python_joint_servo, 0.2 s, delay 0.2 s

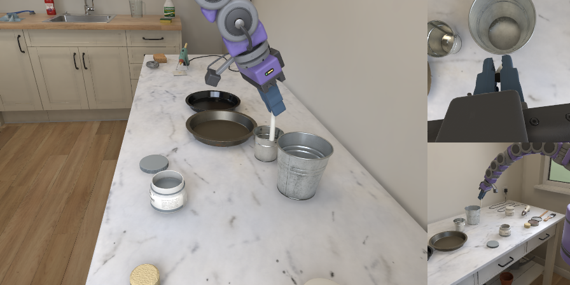R joints -7 22 -1 13 10 10 -16, 801 131 232, 49 15 -86, 30 -95 0, 10. Torso joints 272. Base. Camera 626 -471 487, 7 87 -49, 100 -6 3
arm.servo_j([-0.125, 0.389, -0.011, 0.233, 0.172, 0.172, -0.283])
arm.gripper.move(0.010)
torso.move(0.272)
base.move(0.000, 0.000, 0.000)

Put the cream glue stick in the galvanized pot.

arm.servo_j([-0.125, 0.400, -0.009, 0.217, 0.172, 0.179, -0.289])
arm.gripper.move(0.000)
